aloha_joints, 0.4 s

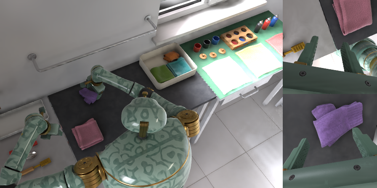R joints 71 -3 -49 57 78 -110 -26, 618 11 79, 17 16 -97, 95 24 20, 84. L joints 68 81 -47 130 130 -103 48, 391 302 207, 14 -27 -95, -54 -83 15, 45. Torso joints 285. Base. Camera -289 285 1451, 46 -32 -83, -49 -87 6
[1.184, 1.406, -0.817, 2.267, 2.276, -1.799, 0.844, 0.41, 1.243, -0.056, -0.855, 0.992, 1.355, -1.924, -0.455, 0.76, 0.285, 0.000, 0.000, 0.000]

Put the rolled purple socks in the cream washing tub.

[1.184, 1.407, -0.817, 2.267, 2.276, -1.799, 0.844, 0.41, 1.271, -0.121, -0.856, 0.796, 1.324, -1.828, -0.571, 0.74, 0.285, 0.000, 0.000, 0.000]
